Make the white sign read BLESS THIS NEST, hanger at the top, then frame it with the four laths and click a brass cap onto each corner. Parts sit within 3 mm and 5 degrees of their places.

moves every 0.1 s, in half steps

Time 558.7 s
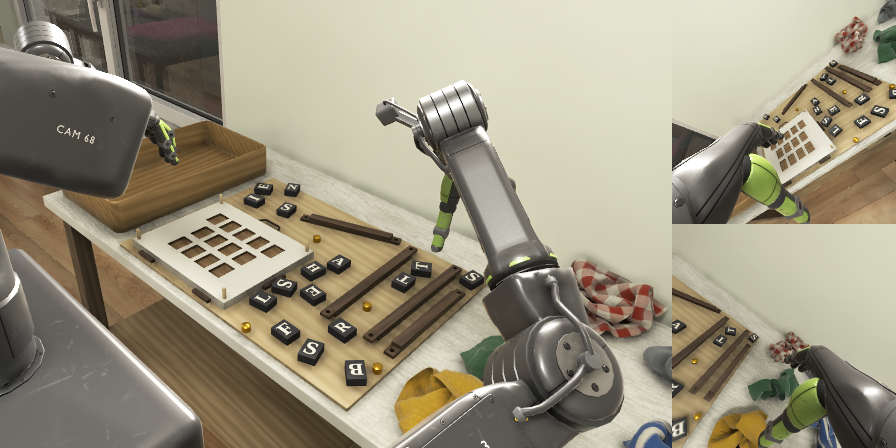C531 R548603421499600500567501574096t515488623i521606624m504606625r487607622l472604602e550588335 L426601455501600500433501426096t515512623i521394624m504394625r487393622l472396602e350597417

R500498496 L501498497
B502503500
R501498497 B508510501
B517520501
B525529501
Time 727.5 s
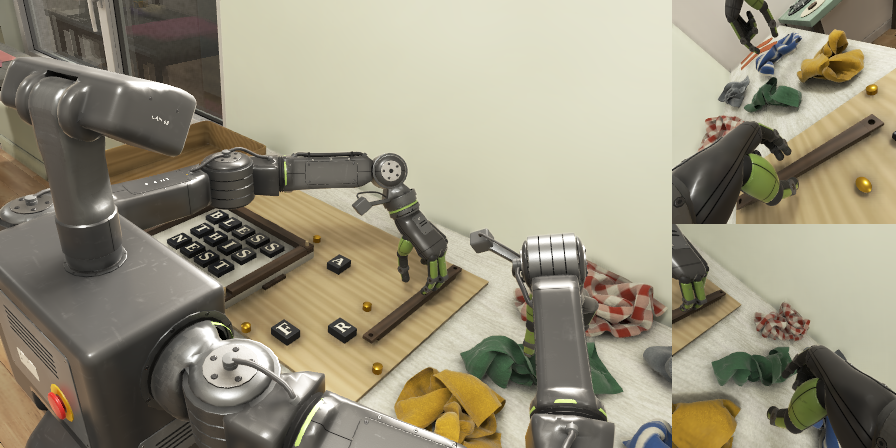C531 R582641408499600500567501574030t515516624i515577626m506543574r490540566l478539559e550613318 L547663470500600500423501564032t515477625i524430625m507429626r490460566l478461559e457617474

L503514496502504499500
L496506502
hold
hold
hold
hold
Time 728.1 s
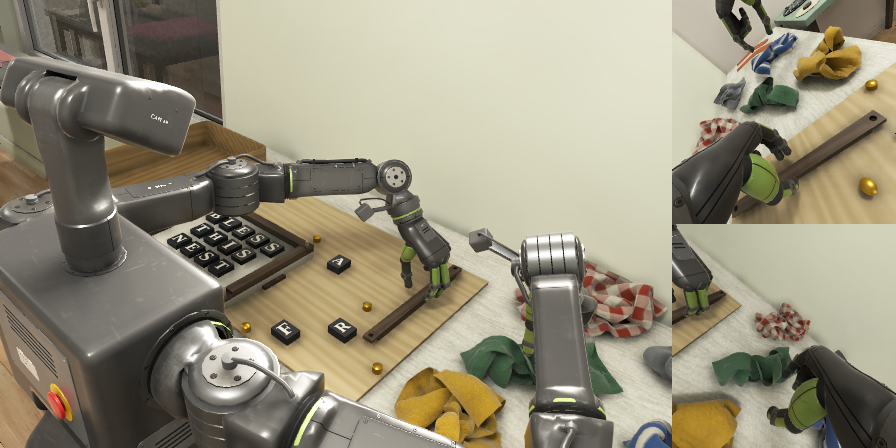C531 R581641408499600500567501574030t515516624i515577626m506543574r490540566l478539559e550613318 L548666469501600500425500566032t515477625i524430625m507429626r490460566l478461559e458618472

hold
L494496501
hold
hold
hold
L497506499
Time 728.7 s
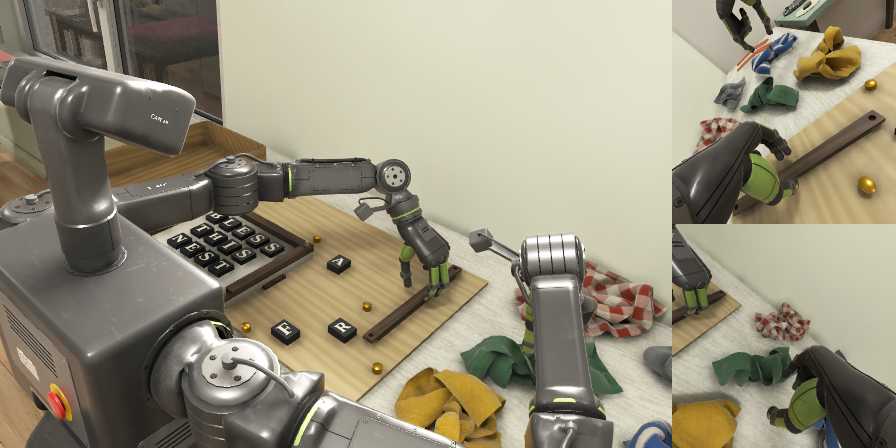C531 R581641408499600500567501574030t515516624i515577626m506543574r490540566l478539559e550613318 L548666470501600500425500566032t515477625i524430625m507429626r490460566l478461559e458618473

L497516499498500501500
L497524499
L496526497t500494500i500504500m500506500
L497520499
L496508500t500494500i500505500m500506500
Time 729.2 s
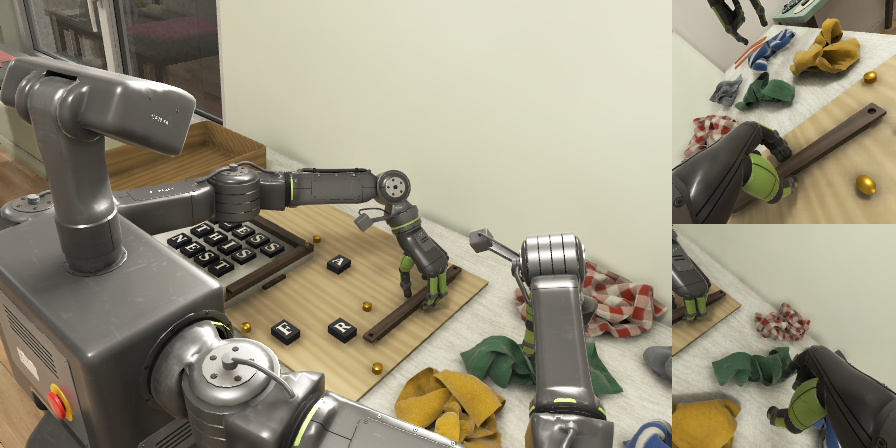C531 R582641408499600500567501574030t515516624i515577626m506543574r490540566l478539559e550613318 L548672470500600500425500566025t515473625i524432625m507434626r490460566l478461559e459621472

L497502499t500495500i500505500m500506500
Lt500495500i500505500m500506500
Lt500500499i500505500m500501499
Lt500498499i500501500m499503499
L496498500t501493498i500501499m499504498
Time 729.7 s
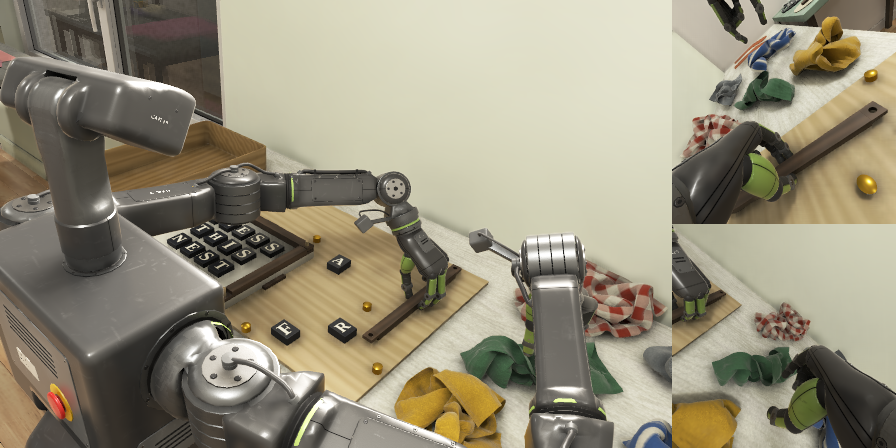C531 R581641408499600500567501574030t515516624i515577626m506543574r490540566l478539559e550613318 L548672470500600500425500566019t515472625i524438626m507437626r490460566l478461559e459622471

Lt501487497i499503499m499506498r500500497l501499498
L496492500t501485496i499505498m500507497e502488499
L496482497r500500497l501499497e500482500
L496466500r500500497e499480503
L489450501500502500500t501488497l500500498e495478507
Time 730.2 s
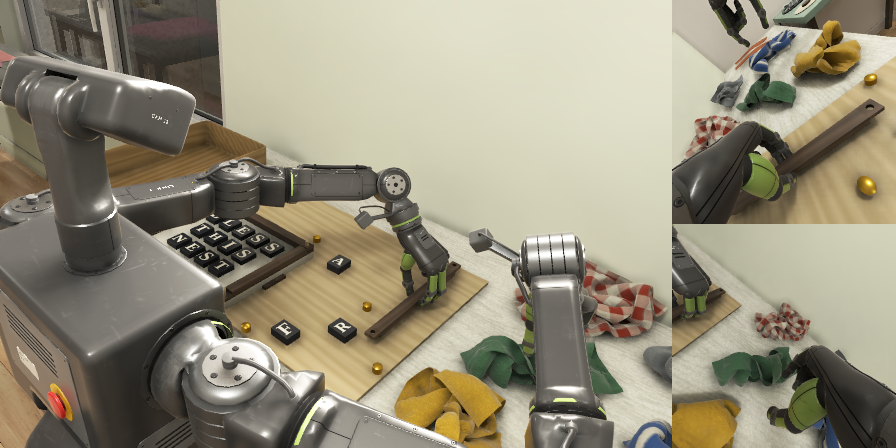C531 R581641408499600500567501574030t515516624i515577626m506543574r490540566l478539559e550613318 L548669469500600500425500566017t515469624i523437625m506438626r490460562l479460556e458619472

L469442504500510500500r500500497l500500498
L442448508500522500500
L417464513500530500500r500499497l500499498
L402480514500534500500
L393492513498538501500e428502559
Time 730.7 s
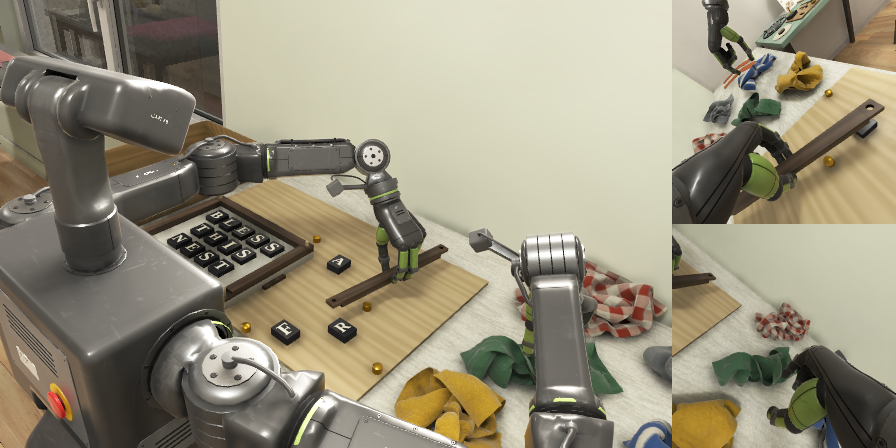C531 R581641408499600500567501574030t515516624i515577626m506543574r490540566l478539559e550612318 L531658472501600501440500580017t515470624i523437625m507438626r490459558l478459553e445615486

L392498514498540501500r499499498l500499498e430504549
L394498515500540500500e433506541
L393500513498540501500e435506536
L393498513498540501500t500488497r500499499l500500499
L394498515498540501500
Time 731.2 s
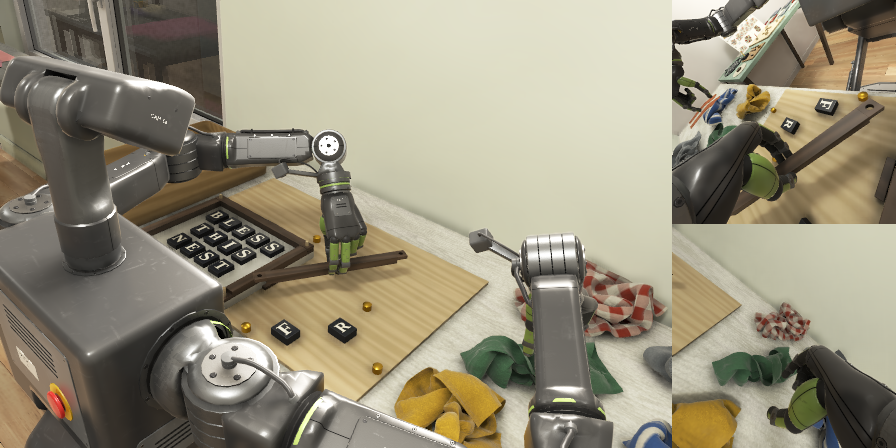C531 R581641408499600500567501574030t515516624i515577626m506543574r490540566l478539559e550613318 L503658476501600501473500596017t515470624i523437625m507438626r490458556l478458551e425616498

L394498515498540501500
L393498513501540502500
L393500513501540502500e434498516
L392500516499540503500
L392498516498540501500
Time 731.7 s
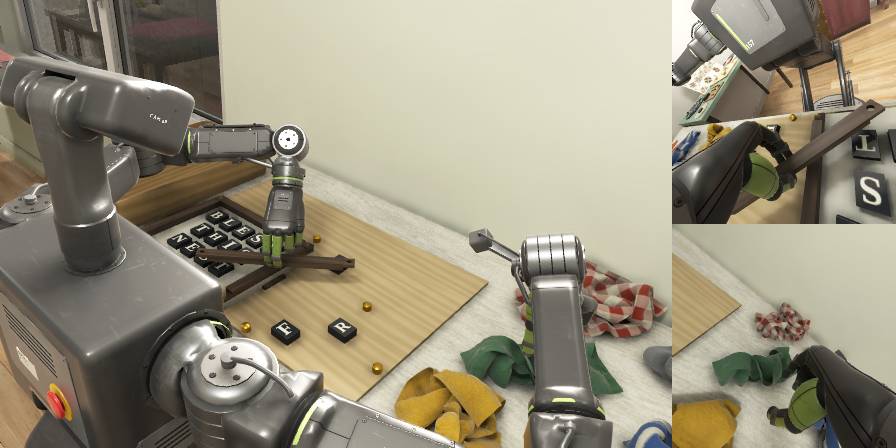C531 R581641408499600500567501574030t515516624i515577626m506543574r490540566l478539559e549613318 L475658480501600501509499600017t515470625i523437625m507438626r490457556l478458551e407617503

L394498515498540501500
L394498515501538502500
L394498515501538502500e431498500
L394500515499540503500e428484497
Re500502500 L394502515499540503500e428468492
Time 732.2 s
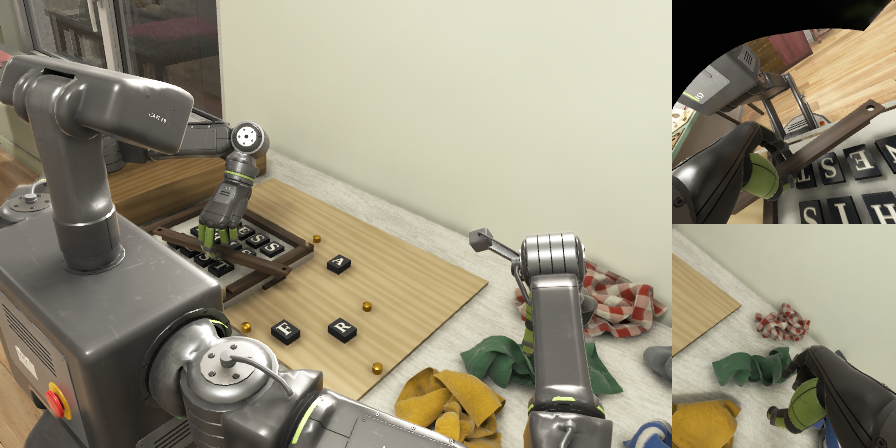C531 R581640408499600500567501574030t515516624i515577626m506543574r490540566l478539559e550612318 L446658484502600501544498590017t515470625i523437625m507438626r490457556l478458551e387616503

L402504514498538501500e430472489
L412508511498532501500e440478486
L437514508501524502500e455482488
L469514504501512502500e480494494
L489510501
